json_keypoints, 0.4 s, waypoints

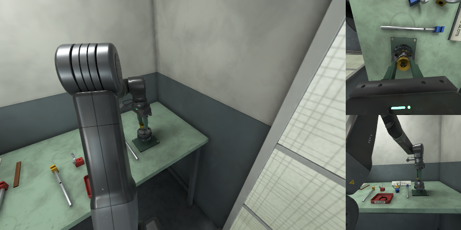R 524 -243 983, 0 0 -100, 98 22 0, 37. Base. Camera -93 -48 1470, 70 -44 -56, -53 -85 0
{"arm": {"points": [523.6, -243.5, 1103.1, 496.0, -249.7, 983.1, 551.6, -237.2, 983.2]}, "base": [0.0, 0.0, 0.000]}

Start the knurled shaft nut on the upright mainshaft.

{"arm": {"points": [523.0, -244.4, 1092.8, 513.2, -246.5, 972.8, 533.2, -242.0, 972.8]}, "base": [-0.2, 0.0, 0.000]}
